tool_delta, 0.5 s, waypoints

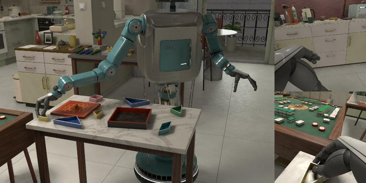R -537 645 1517, -15 84 -52, -94 3 33, 0, tips 15 40 125, 24 55 125, 6 56 125. L 630 561 1683, 5 78 -62, -99 13 8, 96, tips 15 12 123, 21 -106 124, 4 -106 125. Base. Camera 668, 0 32 95, 100 1 0

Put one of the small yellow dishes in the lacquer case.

R523494461500500500500t501511496i499495498m500495497 L500500501 B500500500
